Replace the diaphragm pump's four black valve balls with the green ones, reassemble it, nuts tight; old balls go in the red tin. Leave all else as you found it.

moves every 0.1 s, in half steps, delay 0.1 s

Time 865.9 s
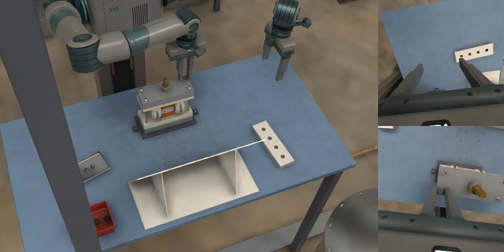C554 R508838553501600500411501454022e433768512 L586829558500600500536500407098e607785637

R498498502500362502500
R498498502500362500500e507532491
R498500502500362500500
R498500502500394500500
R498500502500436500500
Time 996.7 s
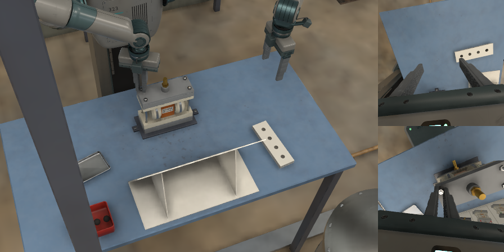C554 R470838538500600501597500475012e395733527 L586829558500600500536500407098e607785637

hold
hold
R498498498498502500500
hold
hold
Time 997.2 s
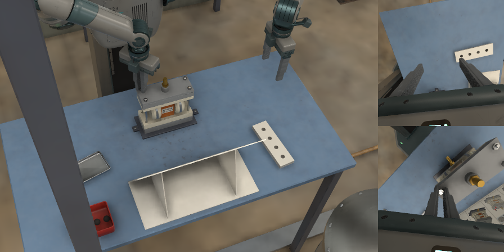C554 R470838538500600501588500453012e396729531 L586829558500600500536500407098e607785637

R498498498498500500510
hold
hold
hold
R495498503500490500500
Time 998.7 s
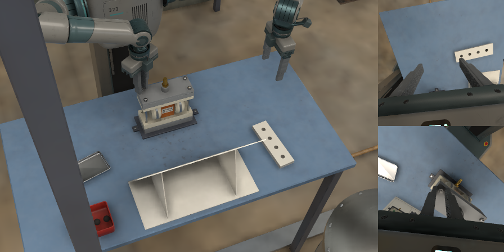C554 R471838538500600500547500588022e392748515 L586829558500600500536500407098e607785637

R496500501502356500500e499558462
R496500501502358500500
R498500502502358500500
R498500502500358500500e504556470
R498500502500358500500
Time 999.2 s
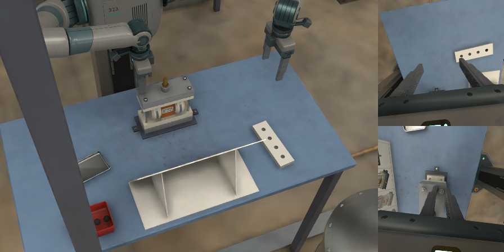C554 R470838538500600500459500591022e392757509 L586829558500600500536500407098e607785637

R498498500500356500500e505550477
R498498502502356500500
R498498502502356500500e507550477
R496500501500358500500
R496500501500358500500
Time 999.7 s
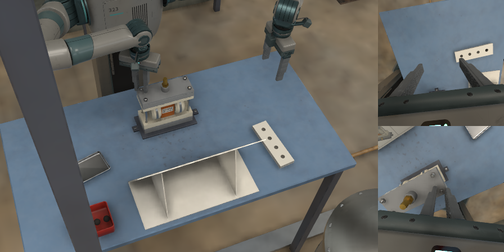C554 R471838538500600500401500514022e393767504 L586829558500600500536500407098e607785637

R496500501500358500500e510548483
R498500502500356500500
R498498502500356500500e512546486
R498498502500356500500
R498498502500358500500e514544488
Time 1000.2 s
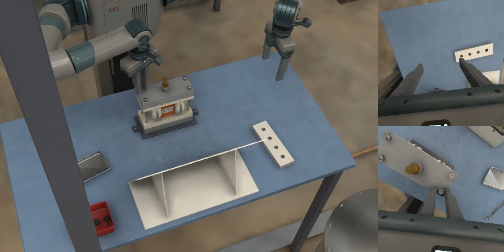C554 R470838538500600500443500418022e395779500 L586829558500600500536500407098e607785637

R498500502500366500500
R498500502500402500500
hold
hold
R496498501500494500484
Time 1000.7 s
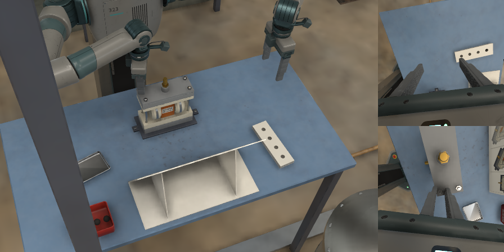C554 R470838538500600500503500400022e396785498 L586829558500600500536500407098e607785637

hold
hold
hold
R498498502500508500500
R498498502500546500500e497484504
R498500502500588500500
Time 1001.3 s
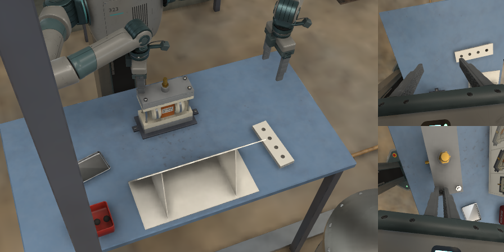C554 R470838538500600500503500400012e396785498 L586829558500600500536500407098e607785637

R498500502500622500500e490460511
R498500502500636500500
R498500502500642500500
R498500502500644500500e490456515
R498498502500644500500
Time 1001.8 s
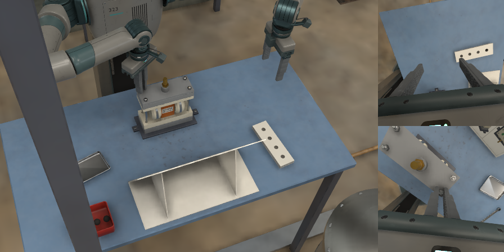C554 R470838537500600500433500426012e395777500 L586829558500600500536500407098e607785637

R497500504500644500500
R497500504498642500500e493456517
R497500504498642500500
R499500504498642500500e495452520
R499498504500644500500
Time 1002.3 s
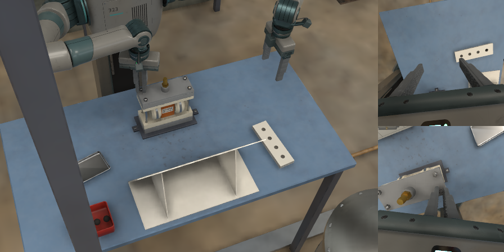C554 R470838537500600500404500527012e393766505 L586829558500600500536500407098e607785637

R500498502500644498500e495452523
R500498502500644498500
R500498502498642500500
R500498502498642500500e502448529
R500498502498642500500
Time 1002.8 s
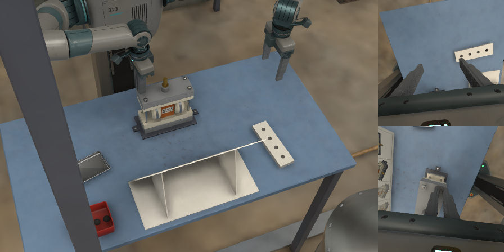C554 R470839538500600500462500593012e392758509 L586829558500600500536500407098e607785637

R502498502498644498500e503444535
R502498500498644500500
R500498500498644500500e506442539
R500498500498642500500
R500498500498642500500
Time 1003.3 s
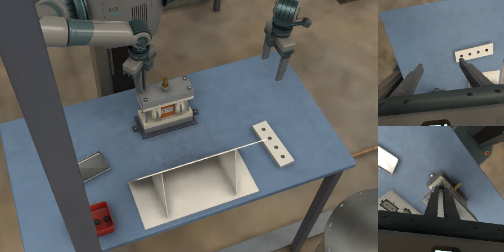C554 R470839538499600501558500581012e392747515 L586829558500600500536500407098e607785637

R500498500498642500500e515440551
R500498498498644500500
R500498498498644500500
R498498498498636500500
R498498498498598500500
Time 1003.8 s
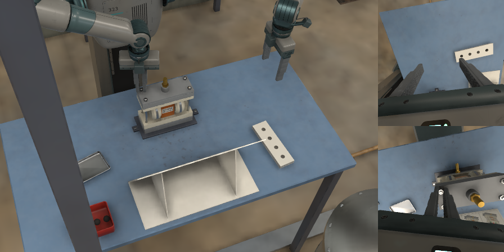C554 R470839538500600501599500485012e395733527 L586829558500600500536500407098e607785637

R498498498498556502500
hold
hold
R498498498498500500500
hold
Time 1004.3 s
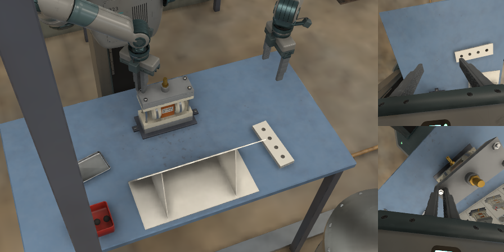C554 R470839538500600501588501452012e396730531 L586829558500600500536500407098e607785637

hold
R498498498498498500510
hold
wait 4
R496498501500474500500
R495498503500432500500e492528471
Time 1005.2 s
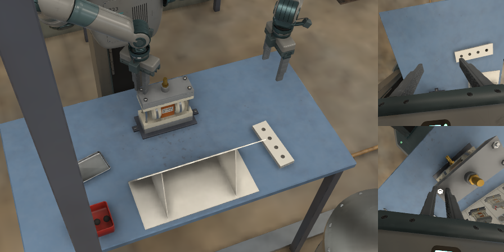C554 R471839537500600500588500452022e396729531 L586829558500600500536500407098e607785637

R495498503500392500500
R498500502500368500500
R498500500500360500500
R498500500500358500500e488564444
R498498502500358498500
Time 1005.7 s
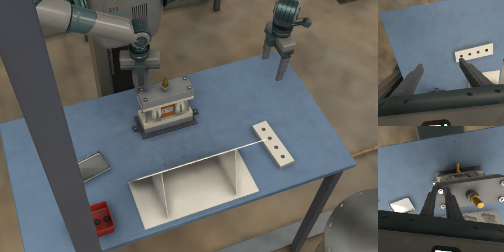C554 R470839538499600500598501518022e394738523 L586829558500600500536500407098e607785637

R498498502502358500500
R498500502502358500500e494562455
R498500502500356500500
R496500501500356500500
R496500501500356500500e499556465
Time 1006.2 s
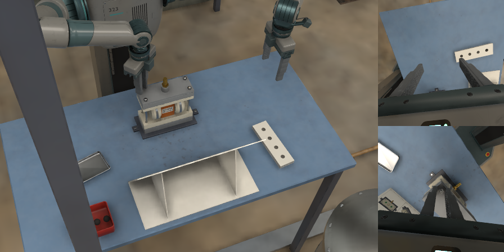C554 R470839538500600500538500593022e392750513 L586829558500600500536500407098e607785637

R496500501502358500500
R498500502502358500500e502552470
R498498502502358500500
R498498500500358500500
R498498502500356500500e507550477
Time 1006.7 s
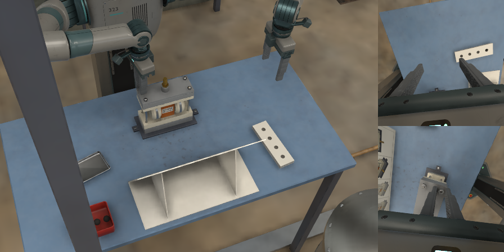C554 R470839538500600500442500581022e392761507 L586829558500600500536500407098e607785637

R498500502500356500500
R498500502500356500500
R498500502502358500500e509550481
R496498501500358500500
R498498502500358500500
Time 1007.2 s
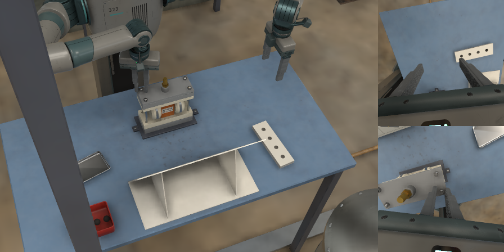C554 R470839538500600500400500494022e393771503 L586829558500600500536500407098e607785637

R498498502500356500500e512548484
R498500502500356500500
R496500501500356500500e512544488
R496500501500358500500
R498498502500382500500
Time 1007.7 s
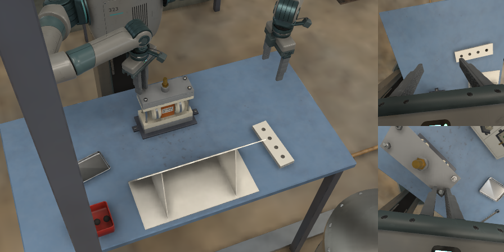C554 R470839538500600500452500412022e395780499 L586829558500600500536500407098e607785637

R498498502500424500500
hold
hold
R498500502500498500484
hold
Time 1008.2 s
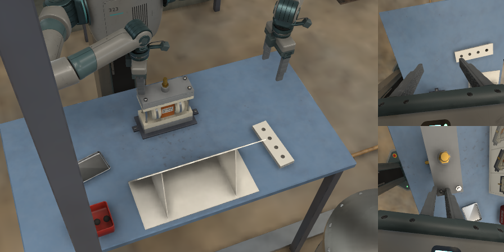C554 R470839538500600500503500400022e397785498 L586829558500600500536500407098e607785637

hold
hold
R498500502500524500500
R498500502500566500500e493478505
R498500502500608500500
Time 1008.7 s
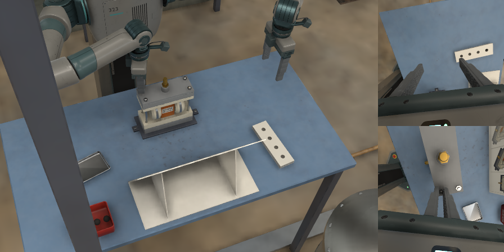C554 R470839538500600500497500400012e397785498 L586829558500600500536500407098e607785637

R498500502500632500500
R498500502500640500500e488458512
R498500502500642500500
R498500502498644500500
R497500504498644500500e492456515
